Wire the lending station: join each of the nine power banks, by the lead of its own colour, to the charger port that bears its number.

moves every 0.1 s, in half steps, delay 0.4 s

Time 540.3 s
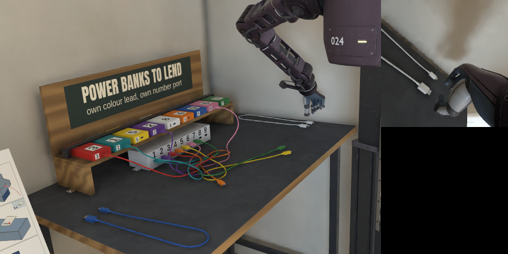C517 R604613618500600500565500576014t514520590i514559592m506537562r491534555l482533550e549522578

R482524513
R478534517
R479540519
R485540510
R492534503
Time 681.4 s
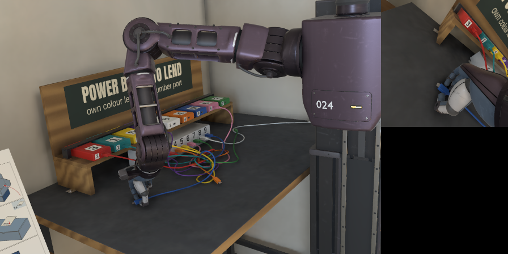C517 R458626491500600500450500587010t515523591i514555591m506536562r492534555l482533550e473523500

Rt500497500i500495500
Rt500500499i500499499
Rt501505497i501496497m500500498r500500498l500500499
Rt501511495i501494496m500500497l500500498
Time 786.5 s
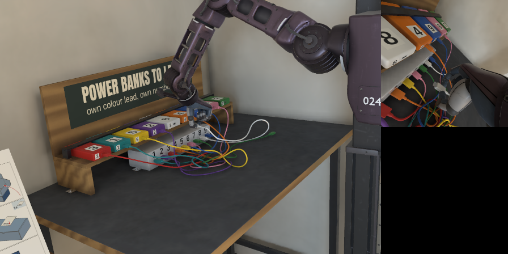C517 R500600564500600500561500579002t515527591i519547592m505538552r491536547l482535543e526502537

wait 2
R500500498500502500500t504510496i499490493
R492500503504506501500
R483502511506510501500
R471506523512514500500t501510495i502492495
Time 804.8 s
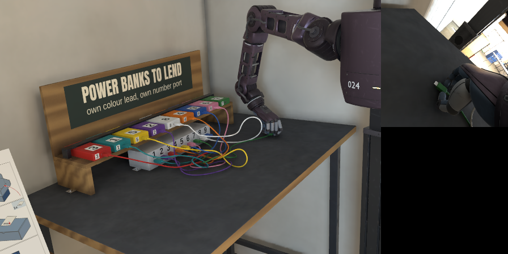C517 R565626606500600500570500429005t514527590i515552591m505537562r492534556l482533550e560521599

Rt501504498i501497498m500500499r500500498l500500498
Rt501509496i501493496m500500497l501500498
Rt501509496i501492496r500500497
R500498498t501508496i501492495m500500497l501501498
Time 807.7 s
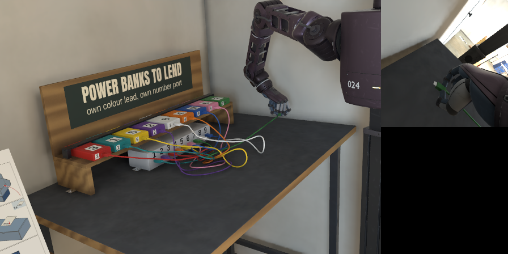C517 R577615628500600500579500439001t515529590i518547591m505538553r492535547l482535543e566518601

R518500501500508500500
R518500501500508500500
R518498499500508500500
R518498499500506500500
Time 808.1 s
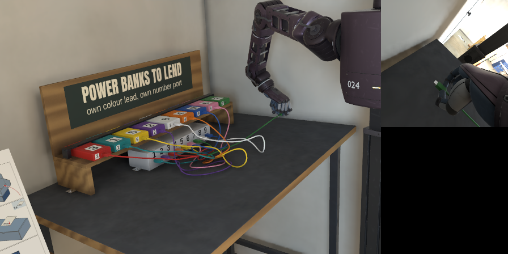C517 R580615629500600500577500436001t516528590i516547591m505538553r491536547l482535543e567518602

R516498500500506500500
R508498501
hold
hold
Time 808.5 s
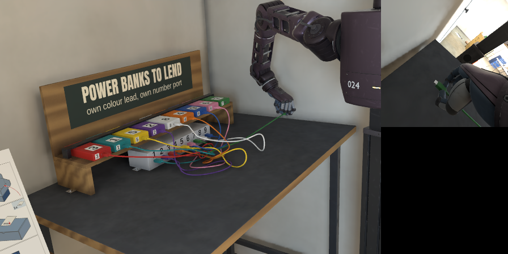C517 R584615629500600500573500432001t516528590i516547591m505538553r491536547l482535543e568519602

hold
hold
hold
hold
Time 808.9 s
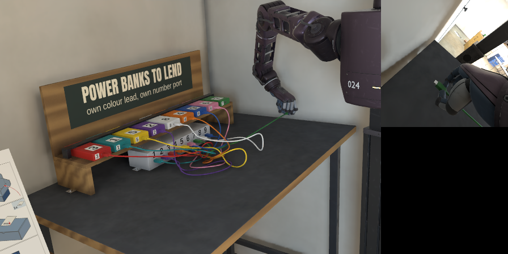C517 R585615630500600499572500431001t516528590i516547591m505538553r491536547l482535543e569519602

hold
R495496495502494500500t501512496i502488492
R491494491502488500500
R482490489500480500500t501511496i502489492
R476486486500472500500
R471484482500466500500
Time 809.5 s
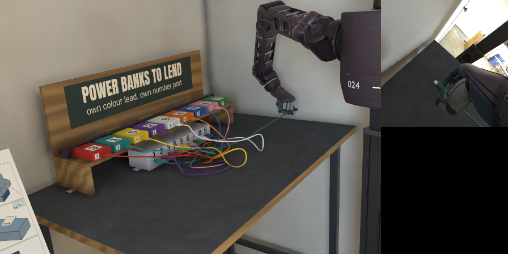C517 R585615630500600500573500431001t516528590i516547591m505538553r491536547l482535543e568519602

R471484480500464500500
R469484481500464500500
R469484481500464500500
R469484484500464500500
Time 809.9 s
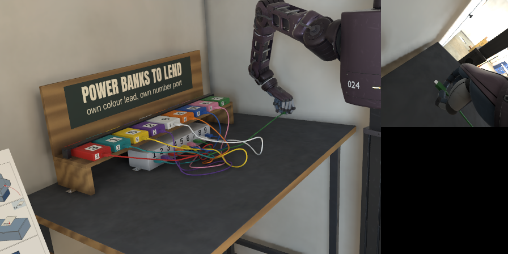C517 R581613628500600500583500445002t517528590i515547591m505538553r491536547l482535543e566514600

R470486486500464500500
R472486488500464500500
R472486492500464502500t500510495i502489493
R473486494500464502500
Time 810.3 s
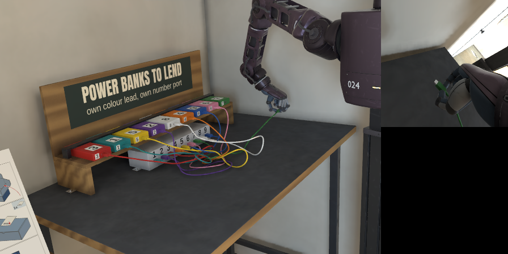C517 R574609624500600500595500469002t517528590i515547591m505538553r491536547l482535543e563508597

R475486496500464500500
R475486496500464500500
R473486496500464500500
R473486496500464500500e499488492
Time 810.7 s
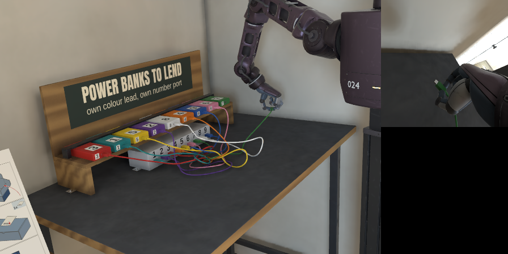C517 R568607623500600500600500495002t516528590i517547591m505538553r491536547l482535543e561504594

R475486496500464500500
R475488496500464500500
R475488496500464500500
R473488496500464500500
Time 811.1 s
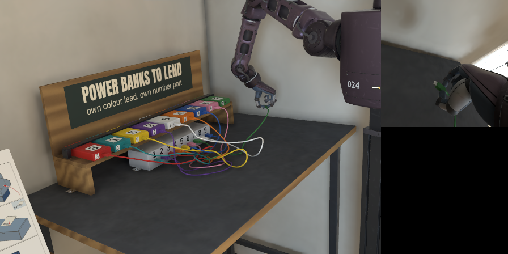C517 R563604622500600500598500522002t516528590i518547591m505538553r491536547l482535543e560500592

R473488498500464500500
R472490502502464502500
R473494506502464502500
R473496508500466500500
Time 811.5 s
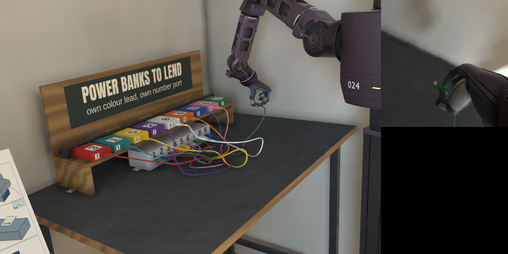C517 R557601622500600499588500547002t516528590i518547591m505538553r491536547l482535543e559497590

R477498508500470500500
R483498505500478500500
R490498502500486500500
R496498501500492500500
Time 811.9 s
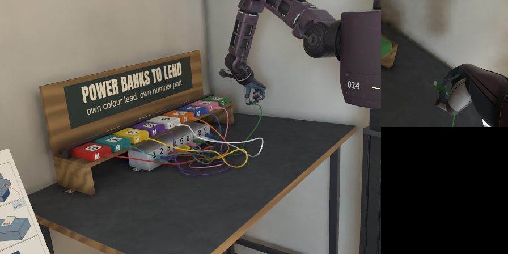C517 R551600623500600500573500569002t516528590i518547591m505538553r491536547l482535543e558496588

hold
hold
hold
hold
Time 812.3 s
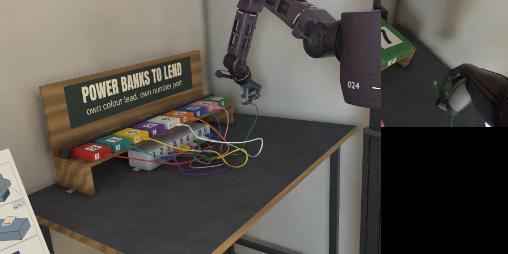C517 R548600625500600500562500579002t516528590i518547591m505538553r491536547l482535543e557495587

hold
R489502506504502501500
R478504516510504502500
R466506528516506502500
R457508535520508501500
R457508535514506502500
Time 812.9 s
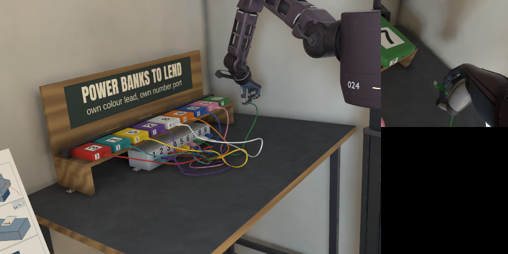C517 R548600625500600500561500579002t516528590i518547591m505538553r491536547l482535543e557496588

R464506528
R475502520502502502500
R484498513
R491498505
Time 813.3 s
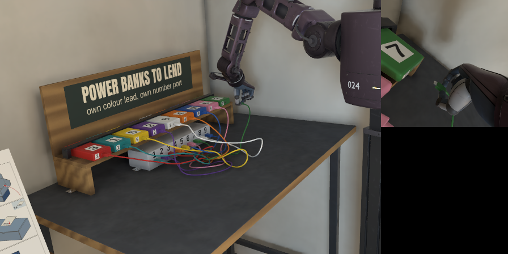C517 R540601632500599511565492575002t516528590i518547591m505538553r491536547l482535543e553502589

hold
Rt502510496i500489492
hold
hold
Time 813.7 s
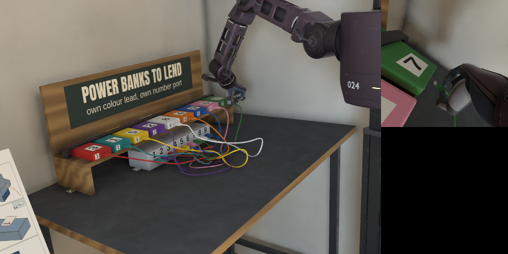C517 R535602636499599513566491575002t516528590i518547591m505538553r491536547l482535543e552505590

hold
hold
hold
R500498498500496500500
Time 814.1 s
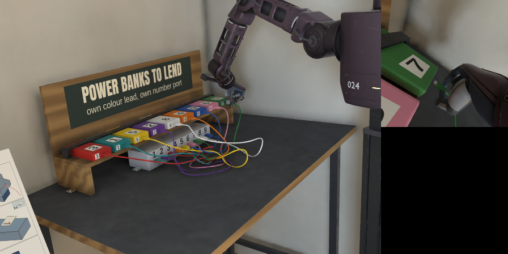C517 R535602637499599513566491575002t516528590i516547591m505538553r491536547l482535543e552506590

R500498498500492498500
R500498498500486498500
R499498496500484498500
R500498498500486498500
